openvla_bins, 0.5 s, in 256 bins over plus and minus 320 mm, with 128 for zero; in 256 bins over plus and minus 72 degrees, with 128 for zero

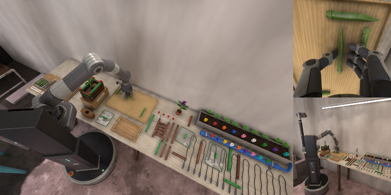R -208 -31 1376, -6 59 81, 42 -72 55, 31, tips 0 -28 176, 30 26 178, 0 26 178, -30 26 178. Base. Camera 1139, 6 -58 -81

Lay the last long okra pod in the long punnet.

128 128 128 128 128 128 33 128 130 128 128 126 128 128 125 128 128 126 128 128 128 128
